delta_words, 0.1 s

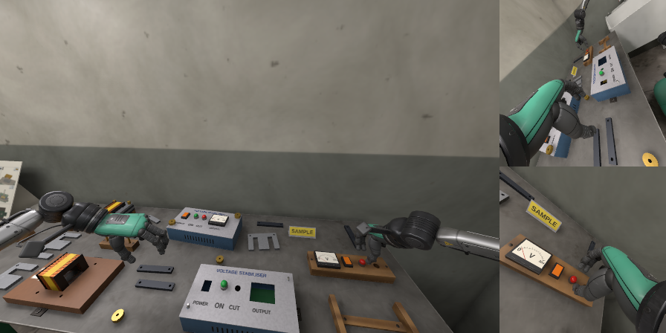R 365 461 389, 0 100 0, 12 0 99, 33, tips 16 23 125, 24 71 125, 7 71 125, -10 40 66, -21 39 60. L -280 382 327, 23 97 7, -95 24 -21, 66, tips 15 -6 125, 24 -87 125, 6 -87 125, -10 -40 66, -21 -39 59. Base. Camera 542, 0 38 93, 100 1 0

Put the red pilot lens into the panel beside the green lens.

R left 1 down 23 tipaway 0t500500500i500500500m500500500r500500500l500500500 L right 0 tipaway 0 open 1t500500500i500500500m500500500r500500500l500500500 B500500500
